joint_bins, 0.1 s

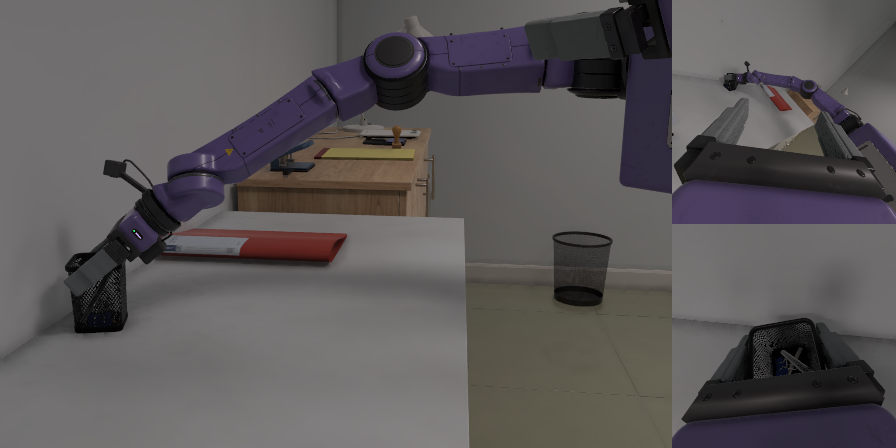R joints 92 47 39 43 79 15 51, 706 -629 809, 69 -38 -62, -48 -88 0, 86. L joints 134 41 40 96 57 -71 116, 514 54 1149, -8 -99 -7, -91 4 42, 94. Torso joints 690. Camera 1019 423 1119, -57 -79 -22, -81 59 0

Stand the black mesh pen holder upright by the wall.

129 128 128 129 127 128 129 255 128 128 128 128 128 128 128 255 128
